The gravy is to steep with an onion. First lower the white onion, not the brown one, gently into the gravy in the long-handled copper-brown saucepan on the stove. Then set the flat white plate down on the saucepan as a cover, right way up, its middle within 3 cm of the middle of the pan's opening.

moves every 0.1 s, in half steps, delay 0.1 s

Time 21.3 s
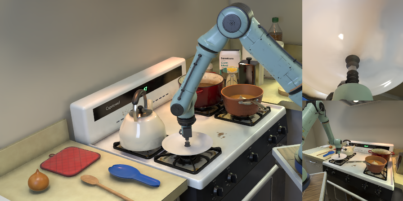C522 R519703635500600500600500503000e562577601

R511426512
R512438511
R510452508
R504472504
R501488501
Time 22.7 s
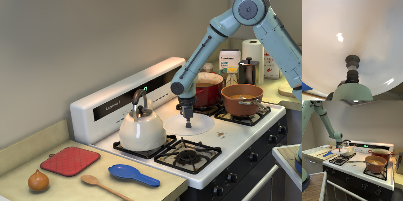C522 R521686638500600500600500503000e573568599

R530458527501502501500
R547448546501506501500
R559450563500508500500
R565458573500508500500
R567468577500510500500
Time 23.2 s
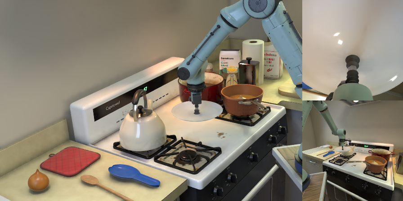C522 R532675649499600500600501499000e582563600

R567478580499510499500
R568484582500510500500
R566490583500510500500
R566492583500508500500
R566496583501508499500
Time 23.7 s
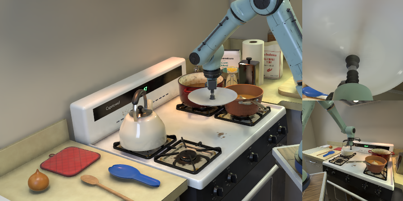C522 R550671672500600499599500490000e590563609

R566496583501510499500
R565496584500510500500e508518541
R565496584500510500500
R566498583501508501500
R566496583501508501500
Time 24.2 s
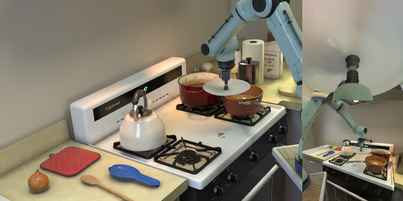C522 R568671695500600500598500481000e593568621

R566496583500510500500
R565498581501510499500
R558512574501508499500
R546526561500506500500
R533542540
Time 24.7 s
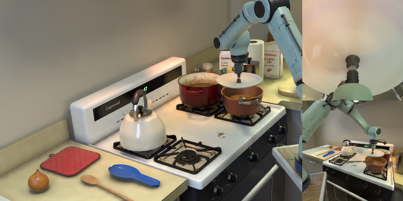C522 R585674717500600500596500473000e598576635

R517550519501502501500
R507544505
R501532499
R501522499
R501518499500500500530
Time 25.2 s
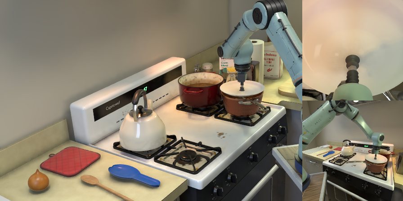C522 R588686721500600500596500472000e599583644

R501508499
R500500497
hold
hold
hold
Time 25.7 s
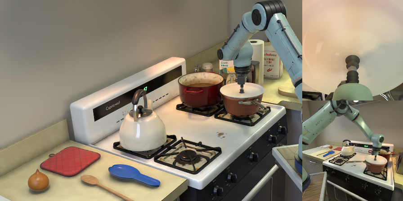C522 R588688721500600500596500472040e598585645

hold
hold
R503496497
hold
hold
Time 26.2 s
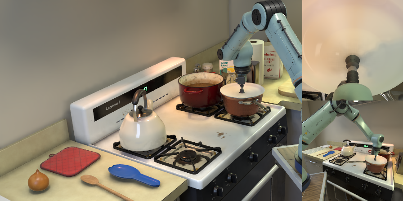C522 R588688721500600500596500472040e598585644

hold
R503476497507500502500
R502454496515500505500
R503442492525500507500
R505440490529502509500
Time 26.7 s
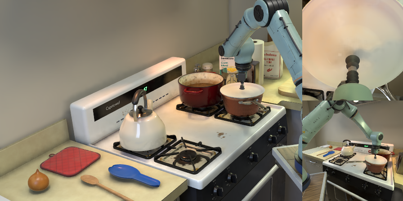C522 R588681721497600508596505472040e599581641

R506444486533502510500
R507450483536500510500
R507450481536498510500
R508450482535500512500
R505452482536500513500
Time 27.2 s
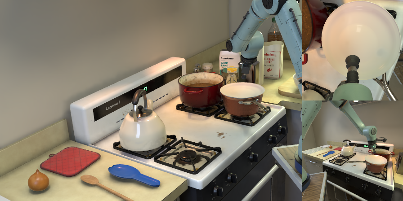C522 R590667717488591539594523476040e603567624

R508452482536500510500
R508452482536500510500
R507454483533500510500
R506462486526500508500
R503472489519500507500
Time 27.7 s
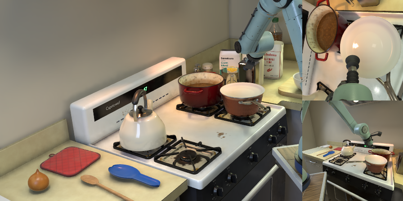C522 R591655713480572566591538486040e606559610

R503486495511500503500
hold
hold
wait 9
R503496497
hold
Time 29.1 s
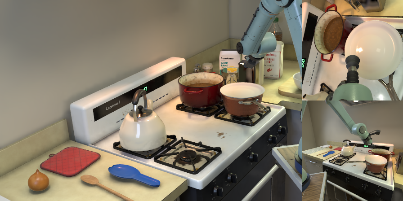C522 R591653712478567571591541489040e606557607

hold
hold
hold
hold
hold
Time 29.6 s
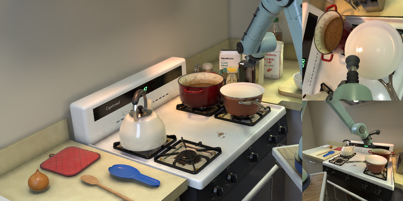C522 R591653712478567571591541489040e606557606

done
